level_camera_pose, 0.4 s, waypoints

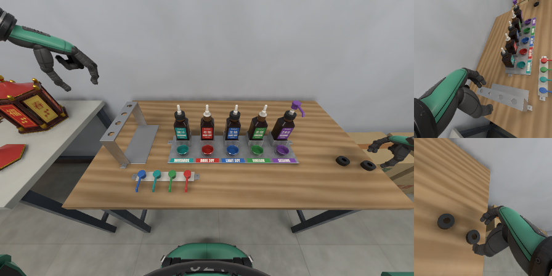R 679 451 315, -1 100 -1, 25 1 97, 60, tips 15 10 124, 24 84 126, 6 84 126, -10 41 66, -21 39 59. L -369 185 391, 0 100 0, -73 0 -69, 52, tips 15 -13 124, 23 -80 125, 6 -80 125, -10 -40 66, -22 -39 60. Base. Head 0 41. Camera 518, 0 73 68, 100 0 0
R670613329499600499525501597060t500500500i500500500m500500500r500500500l500500500 L408546348500600500427500431052t500500500i500500500m500500500r500500500l500500500 B500500500 E500500

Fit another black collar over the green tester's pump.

R670614328499600499525501597060 Lr500499500
